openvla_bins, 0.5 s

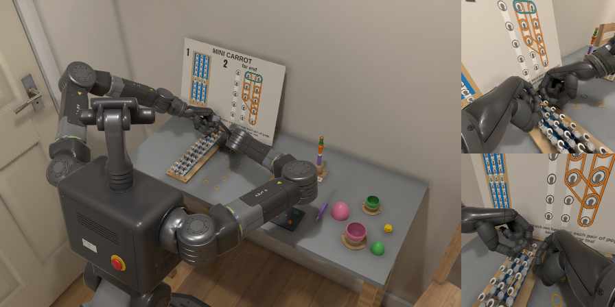R -40 -47 1680, -55 35 76, 47 -63 63, 0, tips 18 41 106, 19 51 108, 7 45 63, -10 43 56, -22 42 51. L -64 -73 1679, 46 86 24, -83 51 -24, 0, tips 16 -43 107, 20 -51 108, 6 -45 63, -10 -43 56, -22 -42 51. Base. Camera 1132, -5 -73 -69

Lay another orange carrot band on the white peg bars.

128 128 128 128 128 128 0 128 128 128 128 128 128 128 128 128 128 128 128 128 128 128 128 128 128 128 128 128 10 127 141 132 126 116 132 128 128 135 128 129 132 129 130 135 128 128 128
